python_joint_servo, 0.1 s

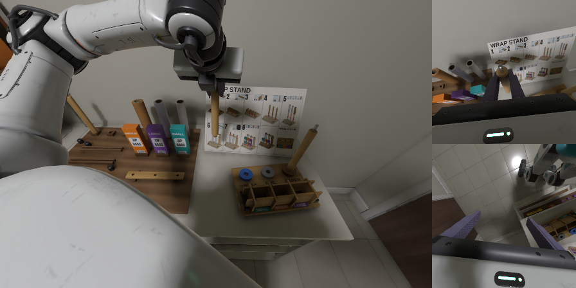R joints -1 116 21 111 -58 97 -152, 340 -390 311, 0 0 -100, 0 100 0, 128. L joints 115 53 -87 128 -110 106 94, 478 276 334, 63 32 -70, 45 -89 -1, 24. Torso joints 353. Base. Head 34 45. Camera 137 45 525, 59 39 -71, 56 -83 0
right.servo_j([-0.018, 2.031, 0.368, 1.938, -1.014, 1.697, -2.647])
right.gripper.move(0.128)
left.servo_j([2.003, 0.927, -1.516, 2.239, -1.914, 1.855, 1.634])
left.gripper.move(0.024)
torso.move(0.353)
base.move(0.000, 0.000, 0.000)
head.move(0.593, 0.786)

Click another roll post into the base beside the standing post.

right.servo_j([-0.017, 2.029, 0.366, 1.939, -1.016, 1.697, -2.647])
left.servo_j([1.954, 0.797, -1.535, 2.212, -1.953, 1.817, 1.695])
left.gripper.move(0.000)
torso.move(0.354)
